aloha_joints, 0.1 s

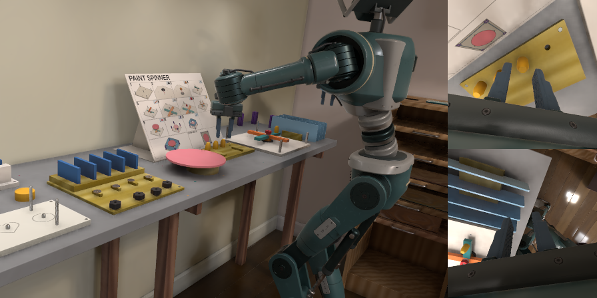R joints 66 98 -64 133 -86 90 96, 285 -379 179, 0 0 -100, -87 -50 0, 29. L joints 66 36 -76 97 -109 92 13, 463 151 59, 0 0 -100, -71 -71 0, 32. Torso joints 391. Base. Camera -350 1370 389, 53 -81 -25, -81 -57 10
[1.147, 0.632, -1.319, 1.699, -1.905, 1.605, 0.235, 0.29, 1.159, 1.713, -1.109, 2.322, -1.493, 1.570, 1.669, 0.26, 0.391, 0.000, 0.000, 0.000]

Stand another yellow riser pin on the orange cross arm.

[1.113, 0.625, -1.340, 1.674, -1.938, 1.562, 0.223, 0.29, 1.159, 1.712, -1.109, 2.323, -1.493, 1.571, 1.669, 0.26, 0.391, 0.000, 0.000, 0.000]
